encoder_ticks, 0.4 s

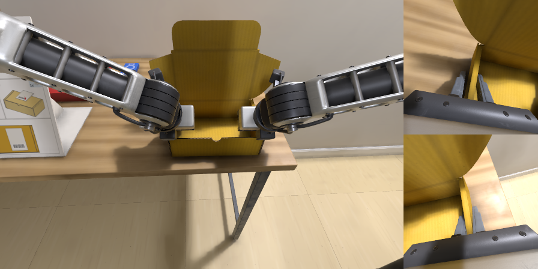R joints 105 40 -123 120 -132 63 -83, 482 -154 21, 59 -1 -81, -2 -100 0, 9. L joints 109 18 -125 112 -123 61 -73, 484 56 26, 58 -1 -81, -2 -100 0, 25. Torso joints 310. Base. Head -2 47. Camera 119 -3 383, 68 -3 -73, -4 -100 0
3245,2501,644,3416,545,2761,1106,9,3289,2257,631,3322,645,2747,1212,25,310,0,0,2048,2022,2583

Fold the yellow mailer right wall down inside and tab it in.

3233,2500,639,3412,520,2754,1113,7,3380,2293,719,3228,998,2784,925,57,310,0,0,2048,2022,2582
